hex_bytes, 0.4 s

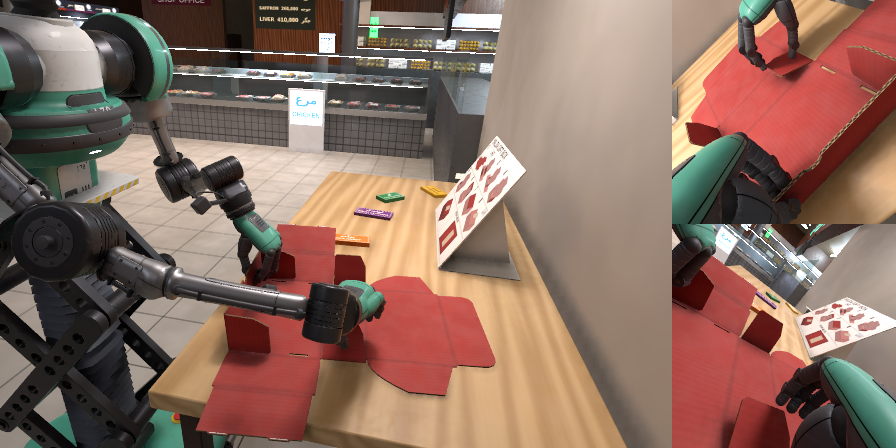R 43 447 599, 12 93 35, 33 -37 87, 46, tips 14 12 125, 21 72 126, 4 72 125, -12 73 122, -27 75 110. L -151 439 737, -18 98 5, -95 -18 26, 0, tips 17 -38 123, 21 -51 124, 4 -49 124, -12 -46 120, -28 -50 109. Base. Camera 487, 2 39 92, 100 -4 0

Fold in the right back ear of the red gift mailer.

7EF80C68284A80F7B69D680C85F7F3800800800800800800800800800800800800800800800800800800FFF800800800800800800800800800800800800800800800800800800
